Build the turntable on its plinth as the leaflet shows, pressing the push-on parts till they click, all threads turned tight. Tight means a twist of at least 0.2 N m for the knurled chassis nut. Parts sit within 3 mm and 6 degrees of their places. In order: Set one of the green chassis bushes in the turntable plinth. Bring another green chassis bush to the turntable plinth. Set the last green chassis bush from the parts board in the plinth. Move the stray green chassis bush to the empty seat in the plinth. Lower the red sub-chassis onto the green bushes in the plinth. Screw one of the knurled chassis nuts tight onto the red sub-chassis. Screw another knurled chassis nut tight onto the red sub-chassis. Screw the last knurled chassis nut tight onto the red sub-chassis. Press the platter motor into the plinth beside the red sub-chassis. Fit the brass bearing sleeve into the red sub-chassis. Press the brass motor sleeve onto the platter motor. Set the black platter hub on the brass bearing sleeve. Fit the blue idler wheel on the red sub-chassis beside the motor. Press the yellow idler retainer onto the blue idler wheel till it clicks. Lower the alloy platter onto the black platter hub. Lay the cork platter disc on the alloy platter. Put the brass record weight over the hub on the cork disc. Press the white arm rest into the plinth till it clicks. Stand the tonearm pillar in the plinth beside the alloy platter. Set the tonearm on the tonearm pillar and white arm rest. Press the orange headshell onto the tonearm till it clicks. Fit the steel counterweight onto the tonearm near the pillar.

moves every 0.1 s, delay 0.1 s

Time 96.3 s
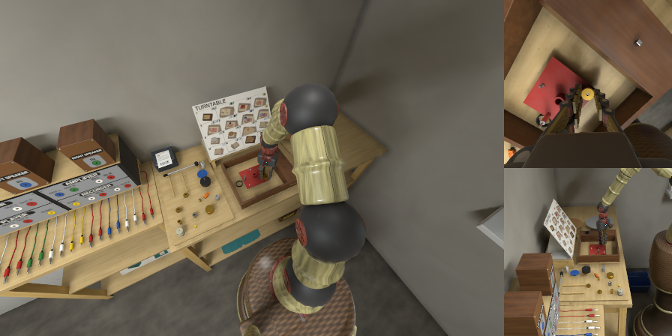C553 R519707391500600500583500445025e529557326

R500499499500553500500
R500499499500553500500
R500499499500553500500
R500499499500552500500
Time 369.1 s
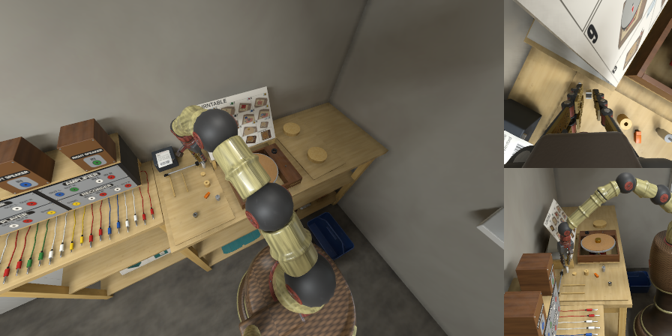C553 R428703415511598516584500445020e479579335

R501515498500507500500
R501514498
R501509499
R502505499
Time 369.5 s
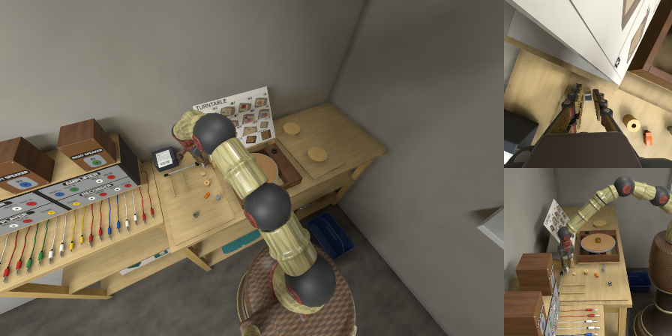C554 R428709414512598516580500440020e478583336

R502501499
hold
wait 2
R501498500500501500500
R502498500
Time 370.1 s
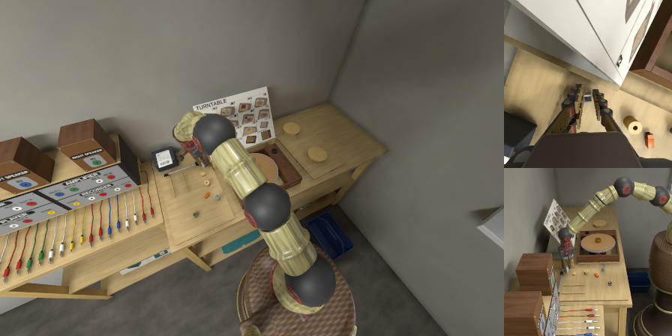C554 R428710414512598516580500440020e478583337

hold
hold
hold
R502498499500500500480
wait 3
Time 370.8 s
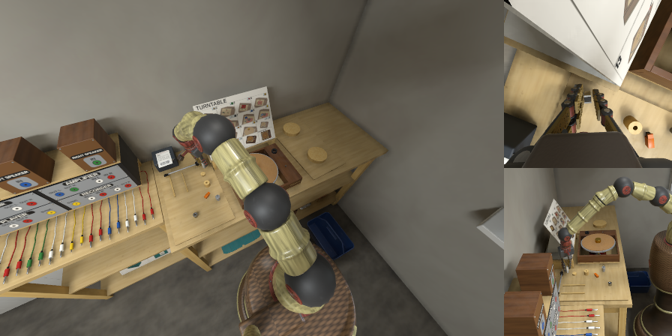C554 R429710414512598515580500439020e478583337

hold
hold
hold
hold
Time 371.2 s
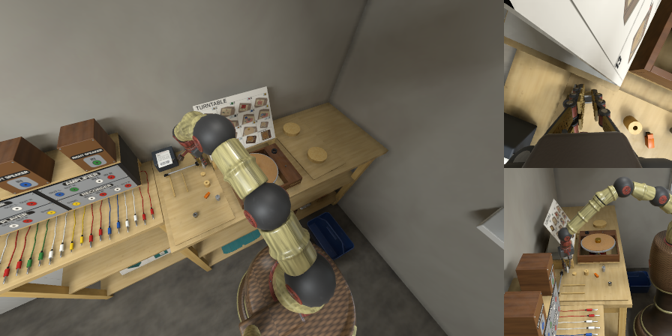C554 R429710414512598515580500439013e478583337

hold
hold
hold
hold
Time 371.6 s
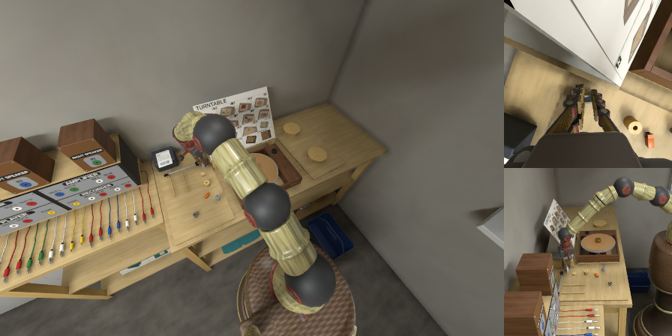C554 R429710414512598515580500439013e478583337

R501486498
R502475495
R505466482500502501500
R511467468500505500500
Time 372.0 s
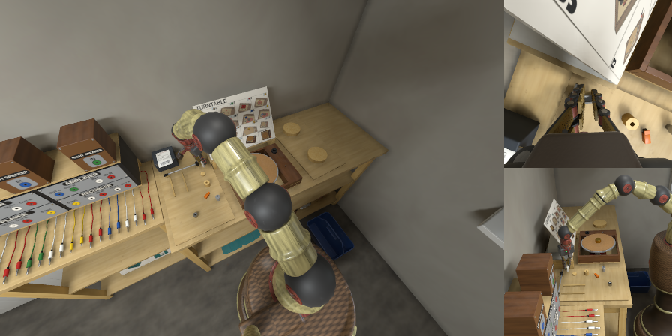C554 R429703412512598516579500439013e480576332

R521472463500507500500
R532480464499507499500
R543485476499507499500
R551486489499508500500
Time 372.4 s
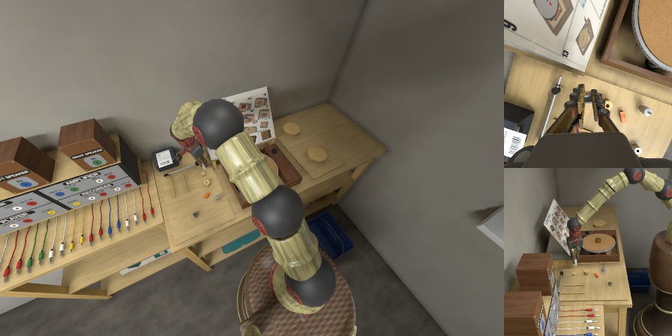C553 R439693398513598515574501432013e488561324

R554488498499507500500
R555488502499506499500
R555487503500506499500
R554487503500506499500
